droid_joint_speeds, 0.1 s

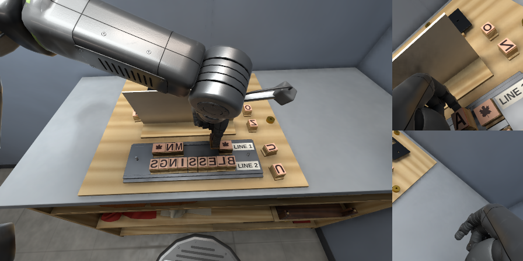R joints 143 84 -89 110 99 -95 19, 388 -402 1106, 0 0 -100, 99 17 0, 25, tips 15 19 124, 15 75 125, 7 43 74, -10 40 66, -22 39 59. L joints 132 15 -106 118 90 -78 109, 398 -4 939, -16 -3 -99, -97 -15 16, 14, tips 15 -27 124, 16 -67 125, 6 -45 63, -11 -43 56, -22 -42 51. Torso joints 194. Base. Head 7 42. Camera 147 8 1272, 63 9 -77, 12 -99 -2

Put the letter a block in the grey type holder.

[0.00, 0.00, 0.00, 0.00, 0.00, 0.00, 0.00, 0.74, 0.000, 0.000, 0.000, 0.000, 0.000, 0.000, 0.000, 0.000, 0.000, 0.000, 0.000, 0.000, 0.000, 0.000, 0.000, -0.10, 0.00, -0.09, 0.08, -0.16, 0.05, 0.11, 1.00, 0.000, 0.000, 0.000, 0.000, 0.000, 0.000, 0.000, 0.000, 0.000, 0.000, 0.000, 0.000, 0.000, 0.000, 0.000, 0.000, 0.000, 0.000, 0.00, 0.00, 0.00]
